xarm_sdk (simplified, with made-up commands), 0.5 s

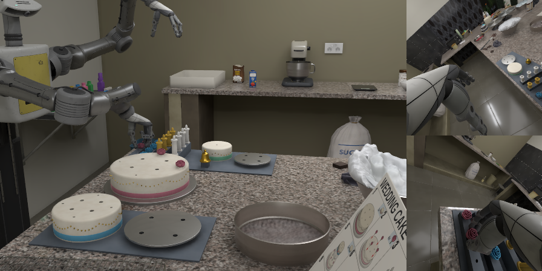R 510 119 45, 0 0 -100, 65 76 0, 26, tips 15 27 134, 26 69 136, 7 70 136, -11 44 71. L 532 415 476, 0 0 -100, -100 0 0, 104, tips 9 10 133, 25 -112 135, 6 -113 135, -11 -113 131. Base. Camera 1167 -1494 547, -23 94 -26, 97 23 -1
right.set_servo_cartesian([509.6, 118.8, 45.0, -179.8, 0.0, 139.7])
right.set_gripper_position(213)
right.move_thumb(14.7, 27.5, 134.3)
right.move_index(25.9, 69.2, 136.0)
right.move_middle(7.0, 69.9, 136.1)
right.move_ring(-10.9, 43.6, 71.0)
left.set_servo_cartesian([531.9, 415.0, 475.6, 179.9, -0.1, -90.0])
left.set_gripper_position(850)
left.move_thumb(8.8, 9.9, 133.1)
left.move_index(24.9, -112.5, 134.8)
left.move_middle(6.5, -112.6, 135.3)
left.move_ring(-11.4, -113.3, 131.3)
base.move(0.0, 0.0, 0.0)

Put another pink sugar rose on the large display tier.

right.set_servo_cartesian([509.2, 118.5, 44.4, -179.8, 0.0, 139.7])
right.set_gripper_position(64)
right.move_thumb(16.4, 45.8, 129.5)
right.move_index(24.3, 60.5, 133.0)
right.move_middle(6.1, 60.6, 132.4)
right.move_ring(-10.9, 43.6, 65.3)
left.set_servo_cartesian([531.8, 414.9, 475.6, 179.9, -0.1, -90.0])
base.move(-0.2, -0.1, 0.0)
